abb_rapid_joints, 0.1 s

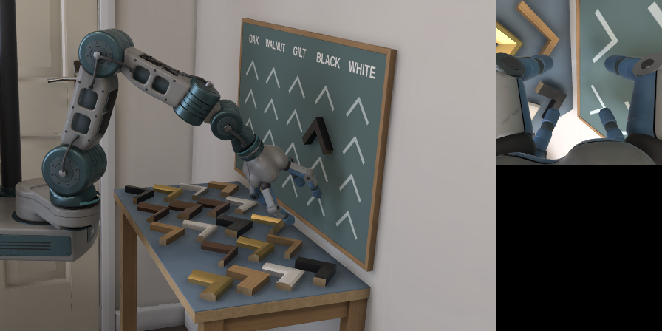R joints 55 -40 9 115 -22 17 27, 650 -135 147, 65 21 -73, 71 -52 48, 99, tips 0 -59 157, 58 0 157, 0 59 158, -58 0 157. Torso joints 461. Base. Camera 406 -1628 641, 9 96 -27, 100 -7 5
MoveAbsJ [54.6,-40.3,8.7,115.2,-22.1,16.8,27.3], vmax, fine, tool0;
g_MoveTo 99.4;
Set_thumb [0.0,-59.3,157.3];
Set_index [58.4,0.0,157.2];
Set_middle [0.0,59.1,157.6];
Set_ring [-58.4,0.0,157.2];
Set_torso [460.8];
Set_base [0.0,0.0,0.0];

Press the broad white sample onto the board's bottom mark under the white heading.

MoveAbsJ [52.1,-36.8,13.9,107.4,-19.7,29.2,26.6], vmax, fine, tool0;
g_MoveTo 99.3;
Set_thumb [0.0,-59.1,157.3];
Set_index [58.2,0.0,156.8];
Set_middle [0.0,59.5,157.6];
Set_ring [-58.2,0.0,156.8];
Set_base [0.2,0.0,0.0];
